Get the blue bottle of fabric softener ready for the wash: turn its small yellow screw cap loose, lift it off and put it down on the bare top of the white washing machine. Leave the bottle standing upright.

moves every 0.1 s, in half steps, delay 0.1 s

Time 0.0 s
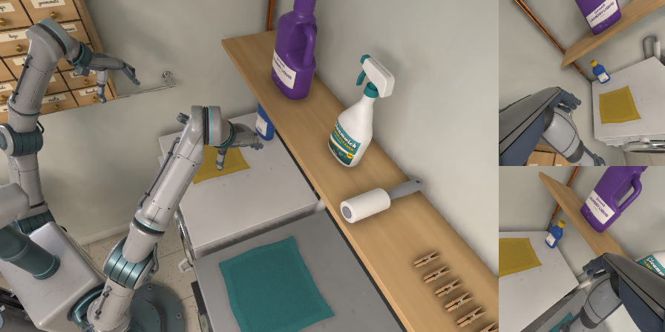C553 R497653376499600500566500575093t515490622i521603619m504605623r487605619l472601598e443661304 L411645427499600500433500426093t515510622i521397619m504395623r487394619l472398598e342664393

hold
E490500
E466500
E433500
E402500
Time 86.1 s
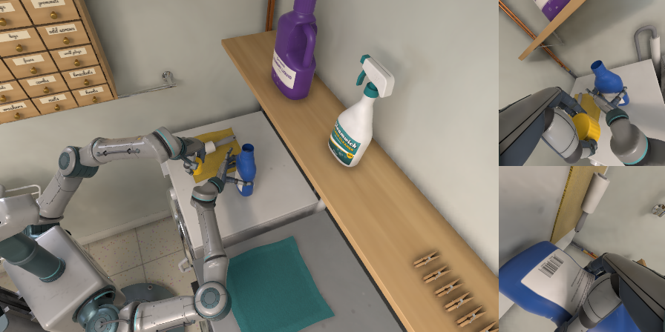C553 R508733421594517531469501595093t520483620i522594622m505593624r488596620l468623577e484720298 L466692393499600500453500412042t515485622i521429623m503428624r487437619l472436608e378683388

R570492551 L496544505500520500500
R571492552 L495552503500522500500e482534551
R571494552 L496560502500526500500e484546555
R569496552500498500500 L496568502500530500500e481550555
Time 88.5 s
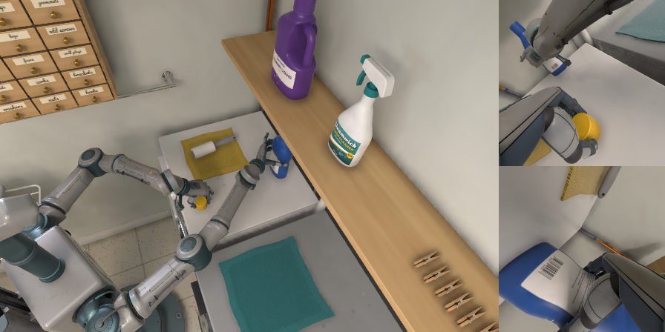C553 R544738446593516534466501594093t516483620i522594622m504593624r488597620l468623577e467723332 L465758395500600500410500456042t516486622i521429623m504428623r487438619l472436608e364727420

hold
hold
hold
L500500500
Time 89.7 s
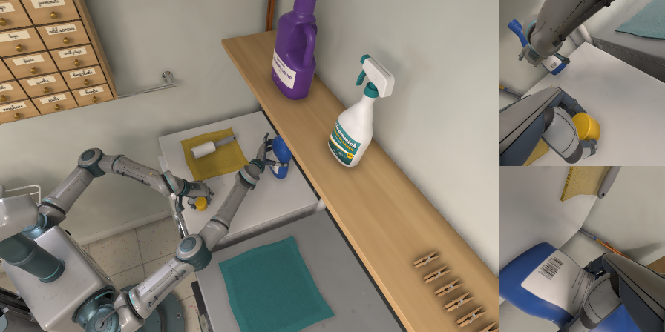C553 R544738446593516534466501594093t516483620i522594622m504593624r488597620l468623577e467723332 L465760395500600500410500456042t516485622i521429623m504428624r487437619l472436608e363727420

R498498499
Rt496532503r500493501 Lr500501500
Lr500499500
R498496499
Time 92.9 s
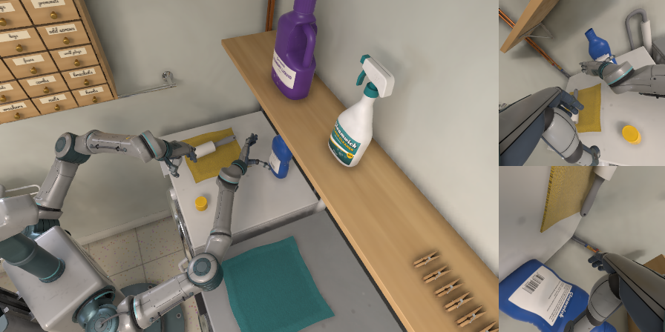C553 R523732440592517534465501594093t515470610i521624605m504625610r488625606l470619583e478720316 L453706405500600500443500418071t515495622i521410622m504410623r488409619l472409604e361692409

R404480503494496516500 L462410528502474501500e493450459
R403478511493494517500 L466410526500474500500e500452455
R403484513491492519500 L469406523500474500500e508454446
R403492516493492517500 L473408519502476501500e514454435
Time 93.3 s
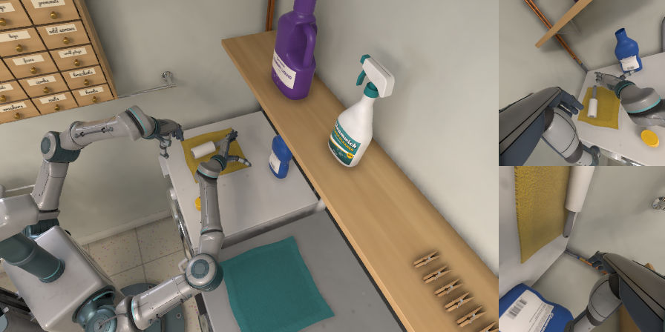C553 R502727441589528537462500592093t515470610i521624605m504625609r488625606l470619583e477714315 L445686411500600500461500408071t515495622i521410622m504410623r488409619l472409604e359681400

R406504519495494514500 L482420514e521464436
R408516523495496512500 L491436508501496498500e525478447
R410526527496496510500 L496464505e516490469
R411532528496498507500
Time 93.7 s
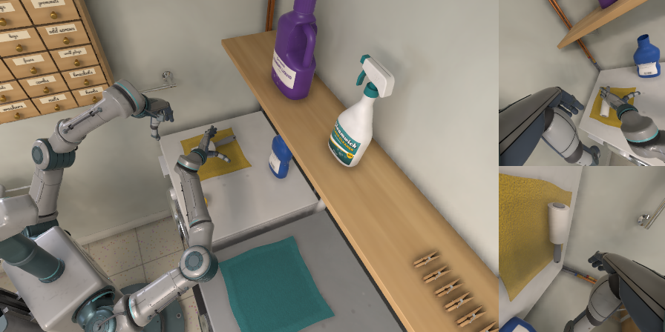C553 R481729445583540539457500590093t515470610i521624605m504625609r488625606l470619583e473711321 L441668414500600500471500404071t515495622i521410622m504410623r488409619l472409604e364674387

R413536530496498507500 L500500503
R413536530496496507500e469510542
R412534527496496507500e467516543 L500500500
R415534527496498507500
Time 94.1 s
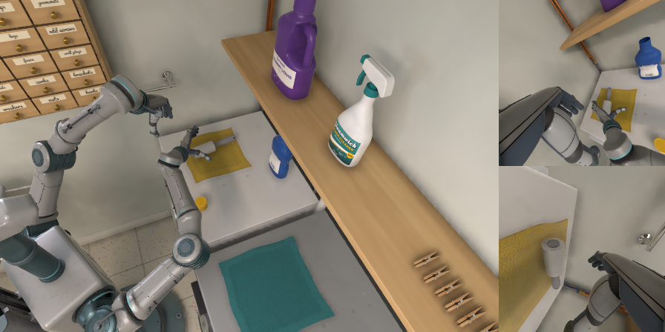C553 R461736451580546540455500589093t515470610i521624605m504625609r488625606l470619583e466712330 L440667414500600500471500404071t515495622i521410622m504410623r488409619l472409604e365673386

R425530525498498506500
R442524518499498504500
R468514509500498503500
hold
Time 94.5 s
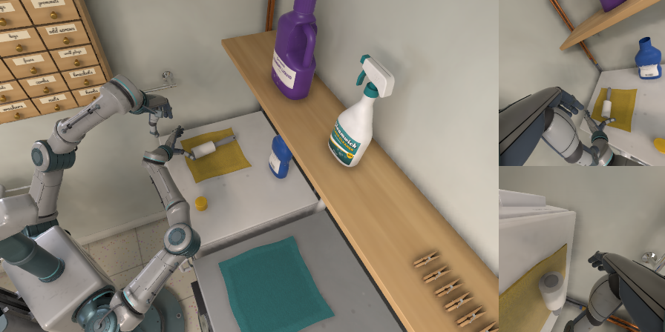C553 R443743456577550540454500589093t515470610i521624605m504625609r488625606l470619583e458714339 L440667414500600500471500404071t515495622i521410622m504410623r488409619l472409604e364673386

hold
R500498500
hold
Rt500501502i500498503m500499501
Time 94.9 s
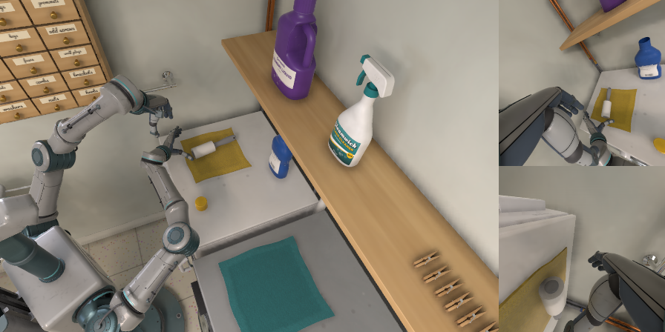C553 R443743456577550540454500589093t515470610i521624605m504625609r488625606l470619583e458714339 L440667414500600500471500404071t515495622i521410622m504410623r488409619l472409604e364673386

Rt501504506i500492507m499495504r500497502l500499501
Rt500513511i500487510m499488509r500493506l501495505
Rt501516510i500486509m500486510r500485511l500493508
Rt502513506i500488507m500491507r500485510l501486512
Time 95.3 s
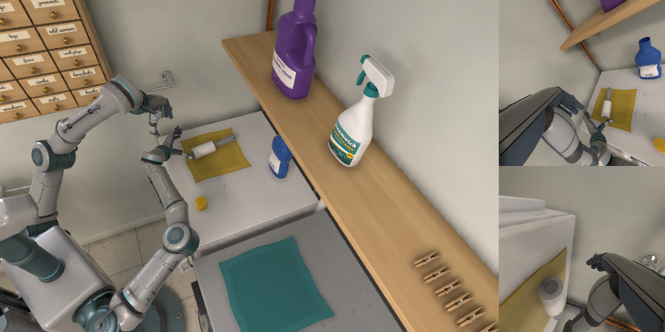C553 R443743457576550540454500589093t515479618i521614614m504617616r488620610l470616587e458714339 L440667414500600500471500404071t515495622i521410622m504410623r488409619l472409604e364673386

Rt501507502m500491505
Rr500494503
Rt500501500l501496503
R502502501t498506499i500495501m500494500r500494501l501495503
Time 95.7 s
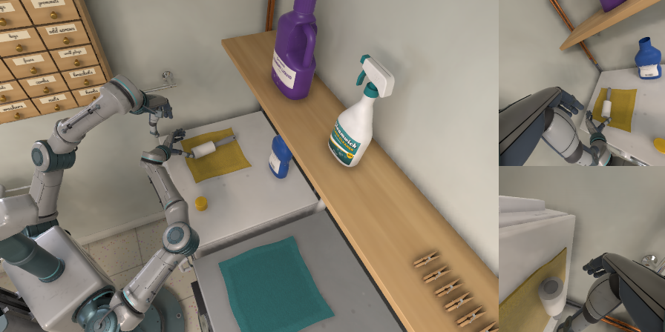C553 R443743457577550540454500589093t517489623i521604619m504607623r488607618l471604597e458714339 L440667414500600500471500404071t515495622i521410622m504410623r488409619l472409604e364673386

R507510504500498500500t498513499i500489503m500488500r500487501l501490505
R516520509m500488500r500488500
R526528512499496502500t500504500i500492502m500495500r500495500e507522501
R532532515499494502500t500502500r500497500l500497502
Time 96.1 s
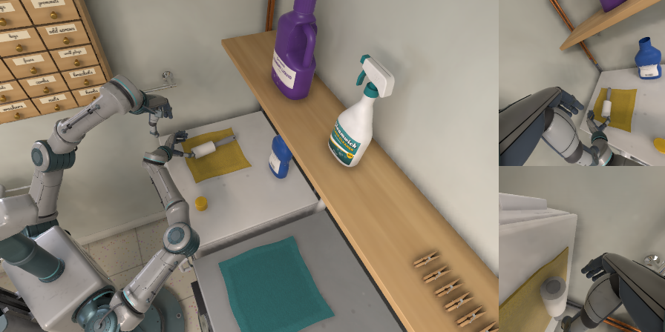C553 R445745458576550541453500588079t515500622i521595621m504595623r488595620l472595602e458715339 L440667414500600500471500404071t515495622i521410622m504410623r488409619l472409604e364673386

R535538518499494502500t500505501i500495501m500499500r500498500
R531538516499494502500t500503500i500499500m500497500l500502499
R523534513t500504500i500498500m500498500l500499500
R519528509500496500500t500500499i500502500m500498500
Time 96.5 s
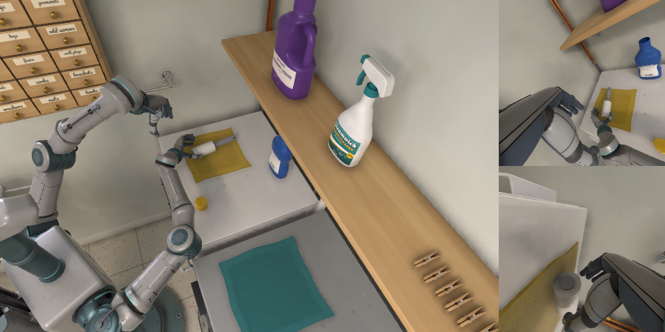C553 R452753461574552543449500586072t515504622i521589623m504593623r488592620l472593603e459720339 L440667414500600500471500404071t515495622i521410622m504410623r488409619l472409604e364673386

R512522505t500499500
R507516504l500498501
R503508503
hold
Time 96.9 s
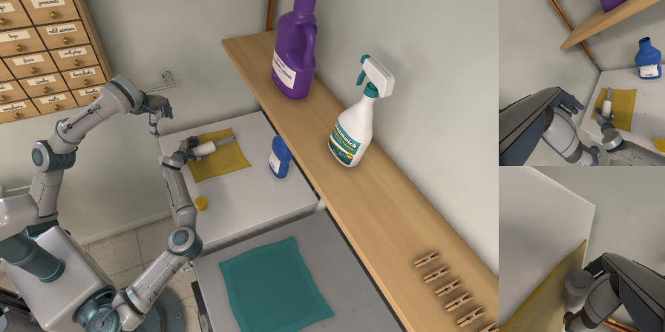C553 R455758463573552545448500585072t515504622i521591622m504591623r488592620l472591603e460722339 L440667414500600500471500404071t515495622i521410622m504410623r488409619l472409604e364673386

R500500500l500501500
Rl500502499
Rt500505500i500495501m500495500r500496500l500498501
R500502500l500496501
R500504500i500495500m500495500r500496500
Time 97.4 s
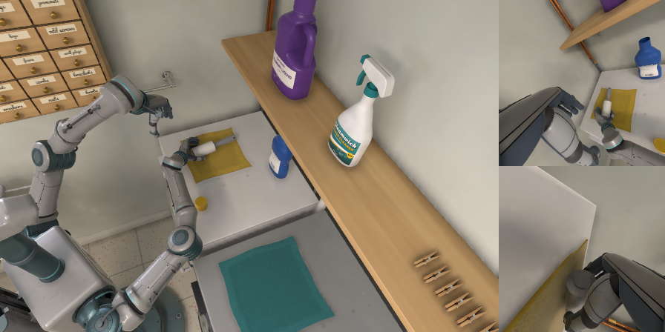C553 R455759463573552545448500585067t515506622i521589623m504588623r488590620l472590604e460722339 L440667414500600500471500404071t515495622i521410622m504410623r488409619l472409604e364673386

Rt500502500i500496500m500495500r500496500l500498501
Rt500502500i500497500m500495500r500496500l500501500
Rt500502500i500495500m500495500r500496500l500501500
Rt500503500m500495500r500496500l500497501
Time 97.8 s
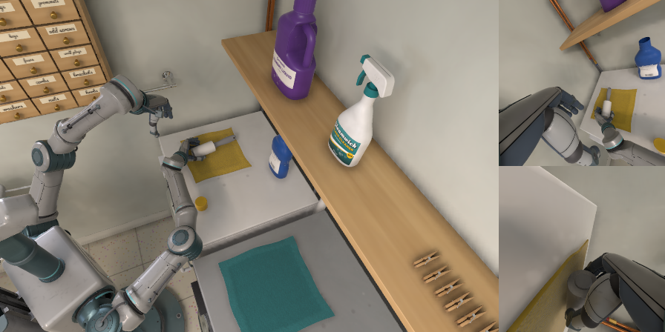C553 R455759463573552545448500585057t515510622i521583623m504582623r488584620l472588605e460723339 L440667414500600500471500404071t515495622i521410622m504410623r488409619l472409604e364673386

Rt500503500i500496500m500495500r500496500
Rt500503500i500496500m500495500r500495500l500496501
Rt500503500i500495500m500495500r500495500l500495501
Rt500500499i500495500m500499500r500495500
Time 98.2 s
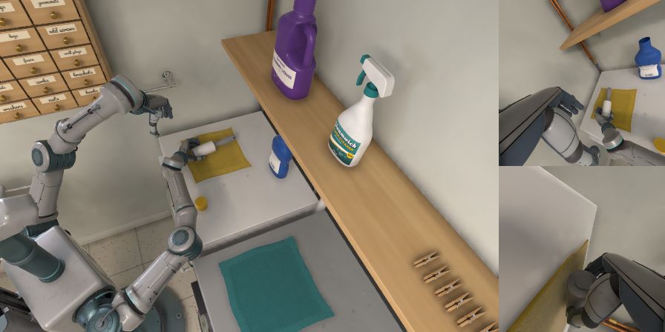C553 R455759463573552545448500585049t515513622i521577623m504577623r488578620l472582606e460723339 L440667414500600500471500404071t515495622i521410622m504410623r488409619l472409604e364673386

Rt500499500i500495500r500495500l500499500
Rt500506499i500497499m500498499r500493500l501497501
Rt501523496i500490499m500493499l501491501
Rt503537488i500482496m500489497
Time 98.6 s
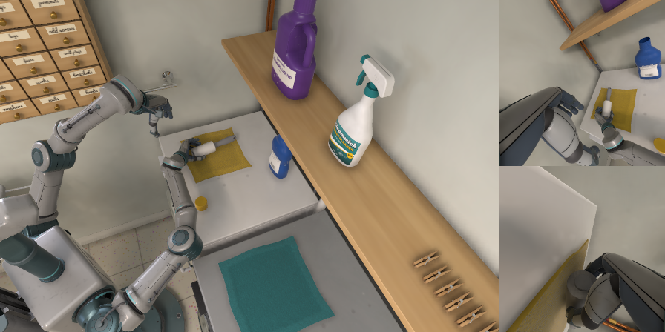C553 R455759463573552545448500585046t515514622i521574623m504576623r488571620l473577607e460723339 L440667414500600500471500404071t515495622i521410622m504410623r488409619l472409604e364673386

Rt504542485i499477495m500486496
Rt504541484i499476494m501484495r500493498l500497500
Rr500492498
Rt503541484i499476494m501485496r500494498
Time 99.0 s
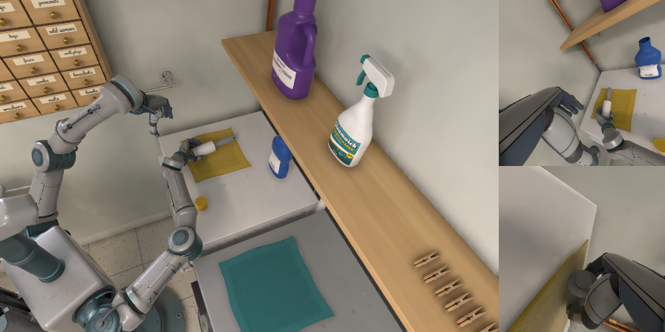C553 R455759463573552545448500585044t516516622i521574623m504575623r488569619l473571607e460723339 L440667414500600500471500404071t515495622i521410622m504410623r488409619l472409604e364673386

Rr500496499
hold
Rt501535488i500480496m501487497r501497500
R498490499t500530491i500483497m501489498r501498500
R498476499t499530491e501496498
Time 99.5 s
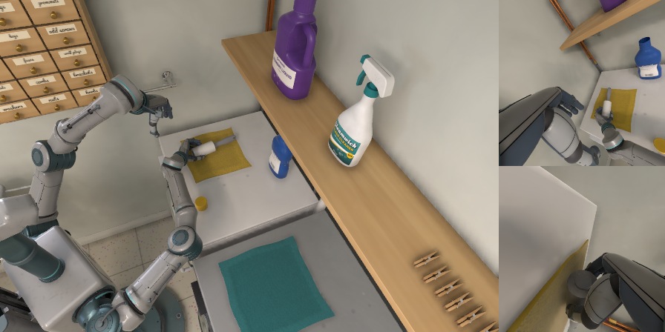C553 R455759463573552545448500585044t517516622i521574623m504575623r488569619l473570607e460722339 L440667414500600500471500404071t515495622i521410622m504410623r488409619l472409604e364673386

R500462494m500488497r500496499
R505450488502502501500
R517446472500506503500t501534488i499480496m500486496
R531450455499510502500t501538486i499478495r501495499
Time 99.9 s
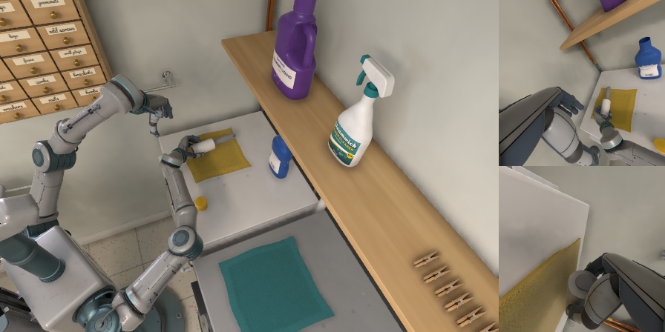C553 R455752461573552544448500585044t516516622i522574623m504576623r488569619l473570607e461720338 L440667414500600500471500404071t515495622i521410622m504410623r488409619l472409604e365673386

R543458442499514502500t502542483i499476494m501484495e537480458
R552470434499516504500
R555478431499516504500
R555478431499516504500
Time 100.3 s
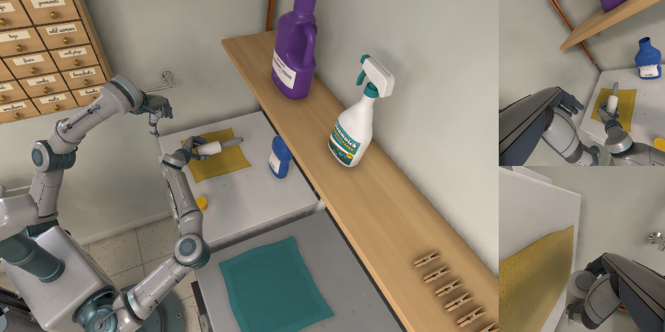C553 R464743449575554537456499590044t516516622i522574623m504575623r488568619l473570607e468714328 L440667414500600500471500404071t515495622i521410622m504410623r488409619l472409604e364673386

R556478430497518503500e532488445
R555478431497518503500e529494446
R555478431499516504500e526492446
R558478431499516504500e523490443
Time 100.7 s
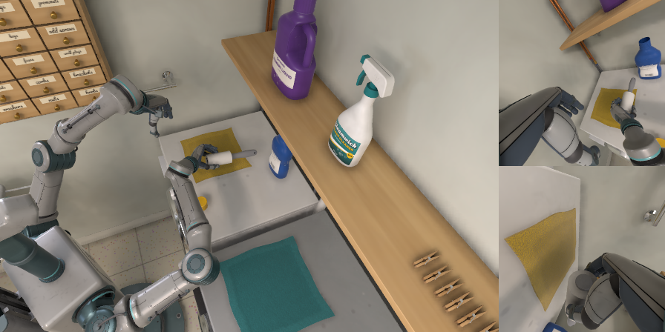C553 R476738434578556527468499595044t516516622i522574623m504575623r488568619l473570607e476712316 L440667414500600500471500404071t515495622i521410622m504410623r488409619l472409604e365673386

R564486436498516506500e519496448
R570496444498516506500e517502454
R575508457498512506500e516510461
R580520469498510506500e513516467
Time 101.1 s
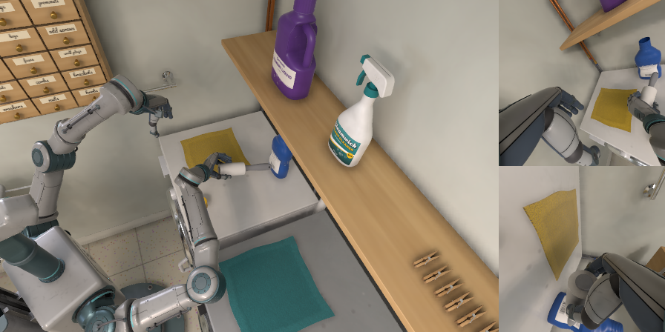C553 R490735419578560517479499598044t516516622i522574623m504575623r488568619l473570607e480711304 L440667414500600500471500404071t515495622i521410622m504410623r488409619l472409604e365673386

R575524478498508506500
R566522483499506504500
R547516488500504503500
R532512491500504503500
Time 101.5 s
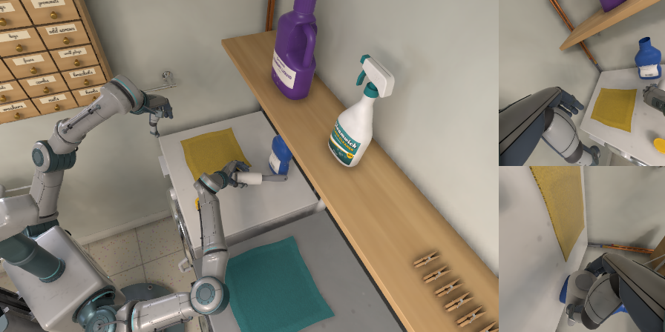C553 R508740413576564512486499599044t516516622i522574623m504575623r488568619l473570607e483714298 L440667414500600500471500404071t515495622i521410622m504410623r488409619l472409604e365673386

R517506496
hold
hold
hold
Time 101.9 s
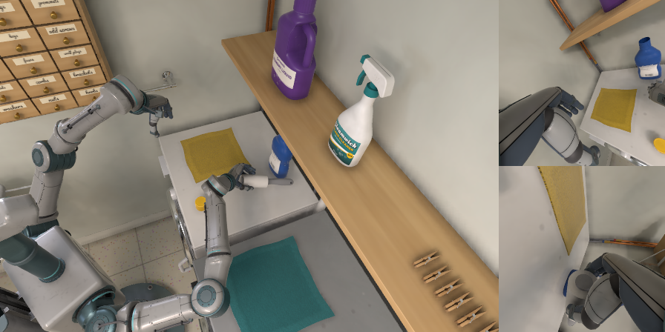C553 R511742413576565511487499599044t516516622i522574623m504575623r488568619l473570607e483715297 L440667414500600500471500404071t515495622i521410622m504410623r488409619l472409604e365673386

hold
R502506507499500502500
R502514515
R503522524499500504500t501541483
R504524525499500504500
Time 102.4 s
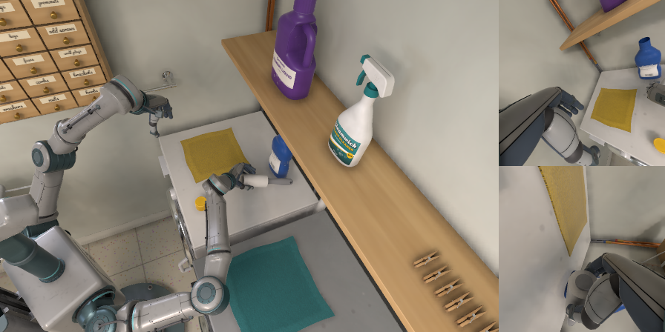C553 R512744415575566510487500599044t516516622i522574623m504575623r488568619l473570607e483715299 L440667414500600500471500404071t515495622i521410622m504410623r488409619l472409604e365673386

R502518525497500503500
R499510526e495512527
R494504524e494510524
R496502520
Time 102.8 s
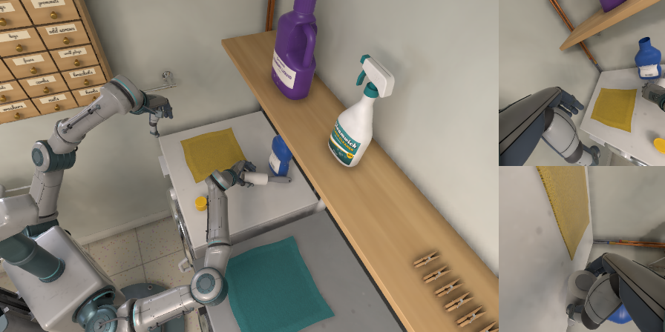C553 R512747421573568509487501599044t516516622i522574623m504575623r488569620l473570607e482717305 L440667414500600500471500404071t515495622i521410622m504410623r488409619l472409604e364673386

R495498517501498498500
R494500516
R491502519501496498500
R489502525
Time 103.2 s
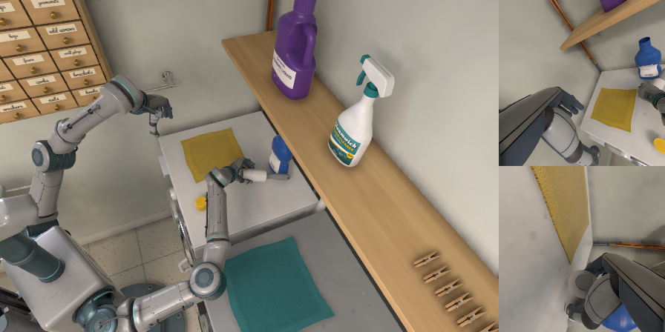C553 R511748424573567510486500599043t516516622i522574623m504575623r488568619l473570607e480717309 L440667414500600500471500404071t515495622i521410622m504410623r488409619l472409604e364673386

R485502529501494498500
R486502531500494497500
R486502531500492497500
R486502531503492497500
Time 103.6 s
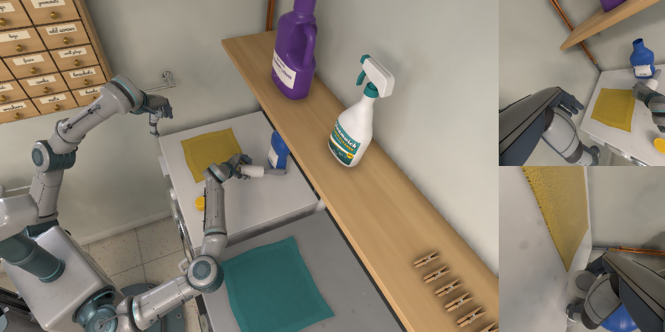C553 R508748431574566512483501599043t517516622i522574623m504575623r488568619l473570607e478717314 L440667414500600500471500404071t515495622i521410622m504410623r488409619l472409604e364673386

R486502531503492497500
R486502531500492497500
R485502532500494497500e486510528
R486502531503494497500
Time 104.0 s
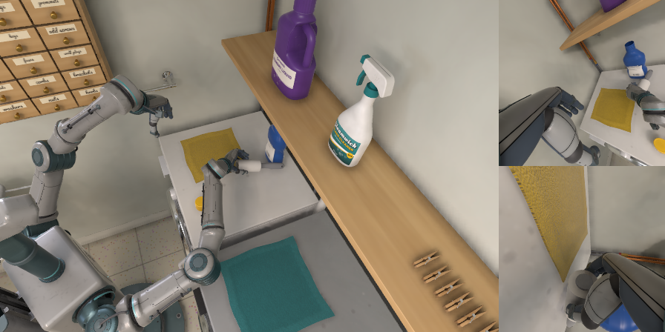C553 R505749439574565516478501598043t517516622i522574623m504575623r488568619l473570607e475718321 L440667414500600500471500404071t515495622i521410622m504410623r488409619l472409604e364673386

R489502525503494497500t499541484
R490500518
R494500510501496498500
hold
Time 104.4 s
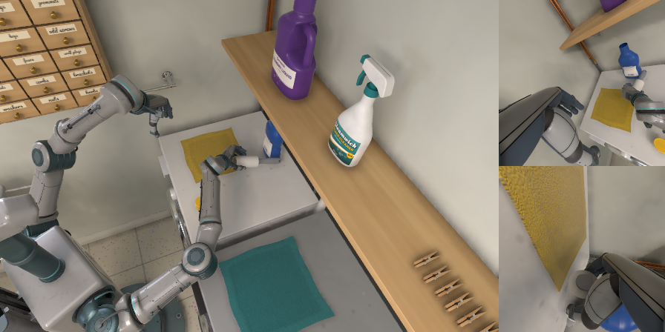C553 R503749443575564519476500597044t516516622i522574623m504575623r488568620l473570607e473719324 L440667414500600500471500404071t515495622i521410622m504410623r488409619l472409604e364673386

hold
hold
hold
R496500507498496499500
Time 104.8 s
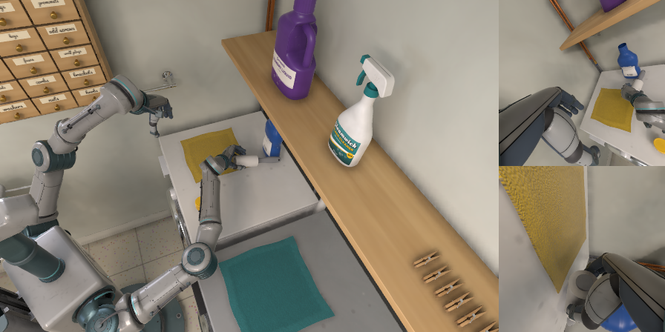C553 R503749443575564519475500597044t515516622i522574623m504575623r488568620l473570607e473719324 L440667414500600500471500404071t515495622i521410622m504410623r488409619l472409604e364673386

R491502513500494497500
R486504519501490496500
R485506524502486494500
R489508528502484494500
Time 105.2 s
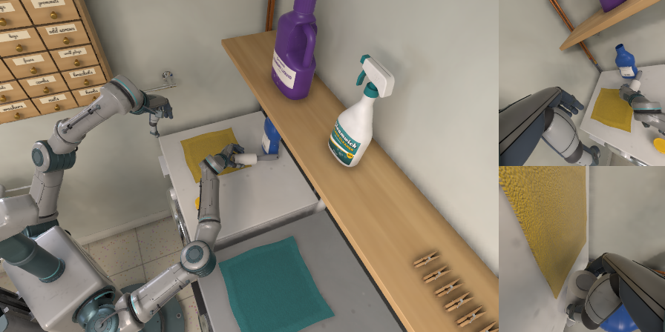C553 R501750446575562523470500595044t516516622i522574623m504575623r488568620l473570607e472719326 L440667414500600500471500404071t515495622i521410622m504410623r488409619l472409604e365673386

R492508530504484493500
R498508533504484493500
R505510534504486493500
R511508533502486494500
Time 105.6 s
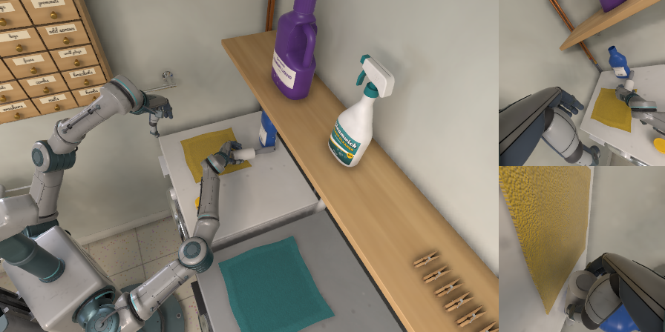C553 R500752453575558532460500592044t516516622i522574623m504575623r488568620l473570607e469721329 L440667414500600500471500404071t515495622i521410622m504410623r488409619l472409604e364673386

R512508532502486494500
R510506528502488494500
R507506522502488494500
R505504518504490495500
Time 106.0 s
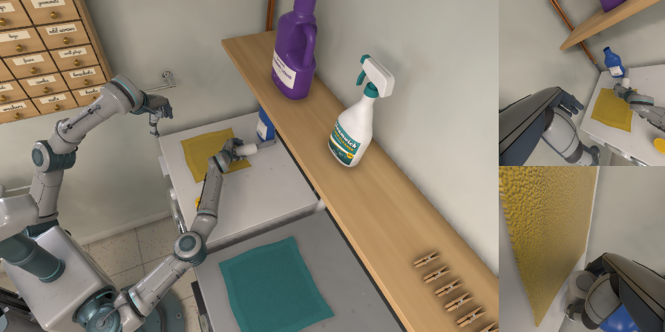C553 R502753460574554540453500588043t516516622i522574623m504575623r488568620l473570607e464725336 L440667414500600500471500404071t515495622i521410622m504410623r488409619l472409604e364673386

R504504514503494497500
R502500507
hold
hold
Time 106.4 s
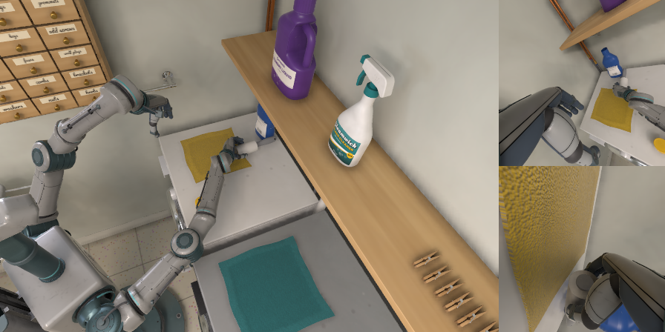C553 R503754463573553543450500587043t516516622i522574623m504575623r488568620l473570607e461727339 L440667414500600500471500404071t515495622i521410622m504410623r488409619l472409604e364673386

hold
hold
R503492487
R507484471500502500500i498476494m501483494e536488468
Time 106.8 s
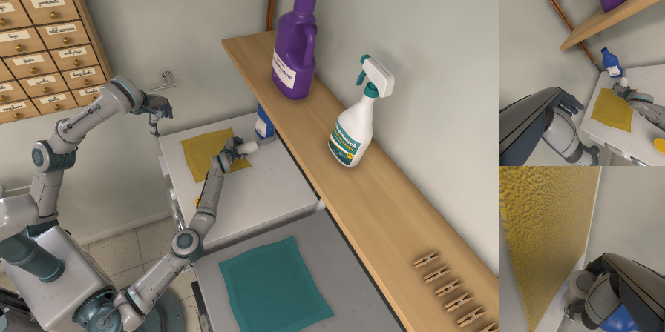C553 R503754462573553543450500586043t515516622i522574623m504575623r488568620l473570607e461727339 L440667414500600500471500404071t515495622i521410622m504410623r488409619l472409604e364673386

R513474452500504500500e549480447
R514466438501506498500e555474434
R515458423501506498500e557470420
R514454411500506500500e554476411
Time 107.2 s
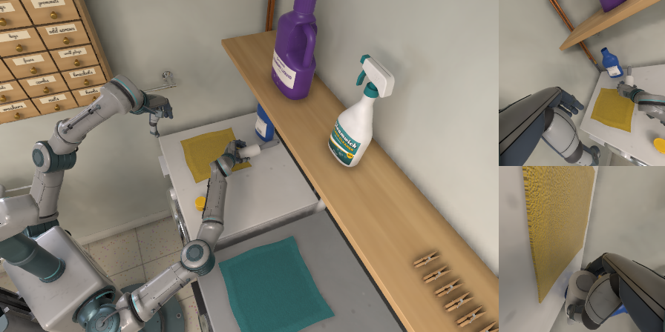C553 R506748451575552541453500588044t515516622i521574623m505576623r488569620l473570607e471723328 L440667414500600500471500404071t515495622i521410622m504410623r488409619l472409604e365673385

R515452407500506500500
R517452405
R517450405500504500500t502541484r501494499
R515452407500504500500
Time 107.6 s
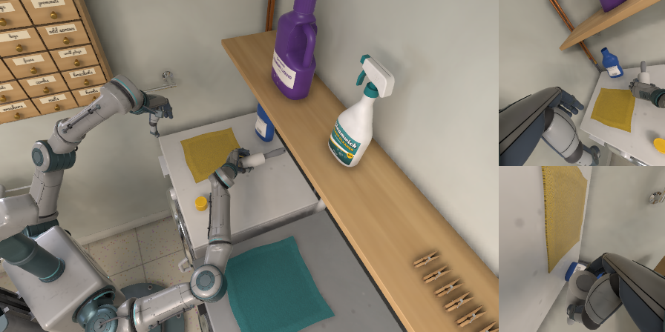C553 R509737430577551538455500590044t515516622i521574623m505576623r488569620l473570607e481718307 L440667414500600500471500404071t515495622i521410622m504410623r488409619l472409604e364673386

R515452407498504499500e514490417
R514452406498504499500r501496499e510498419
R514452406
R514450406501504498500
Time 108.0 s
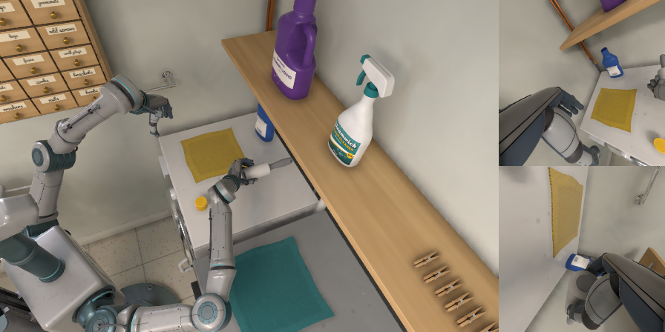C553 R512727410578551536458500591044t515516622i521574623m505576623r488569620l473570607e484715288 L440667414500600500471500404071t515495622i521410622m504410623r488409619l472409604e364673386

R511450406
R505450406498504499500t503541483r501494499
R498452405
R492452406500502500500
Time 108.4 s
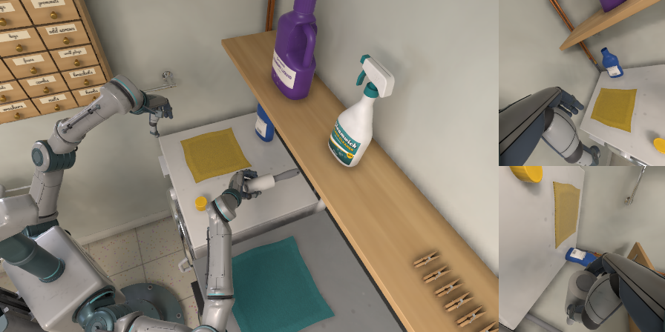C553 R514716389580550535460500592043t515516622i521574623m505576623r488569620l473570607e483715270 L440667414500600500471500404071t515495622i521410622m504410623r488409619l472409604e364673386

R490452406501502498500r501497499
R485452405
R484452406498504499500
R481452406t502541484r500494498
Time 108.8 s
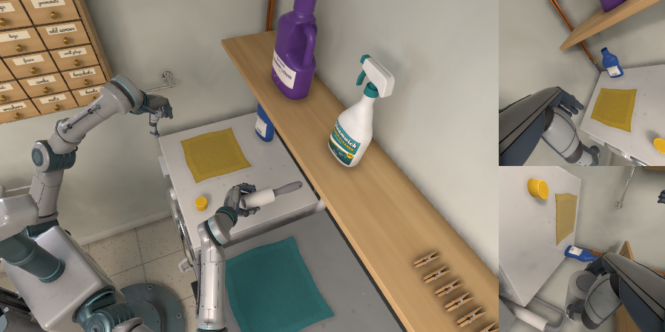C553 R511706368581548534461500592043t516516622i521574623m505576623r489569620l473570607e479718254 L440667414500600500471500404071t515495622i521410622m504410623r488409619l472409604e364673386

R481454406500502500500
R482452405500502500500
R483454408500502500500
R483454408500502500500
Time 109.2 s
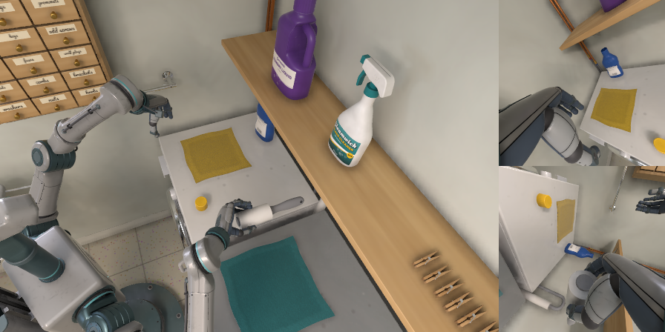C553 R507695345582548533463500593044t516516622i521574623m505575623r488568619l473570607e472724241 L440667414500600500471500404071t515495622i521410622m504410623r488409619l472409604e364673386

R481452406498502499500
R481452406498502499500
R483458416500502500500
R487464430500502500500
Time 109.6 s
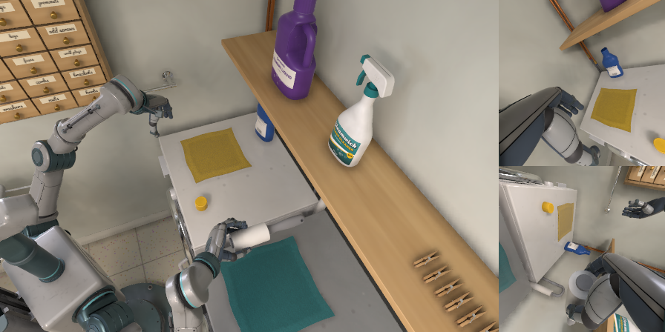C553 R503686327583547532464500593044t516516622i521574623m505575623r488568619l473570607e469727237 L440667414500600500471500404071t515495622i521410622m504410623r488409619l472409604e364673386

R491472447
R493480465
R496488483
R500496494
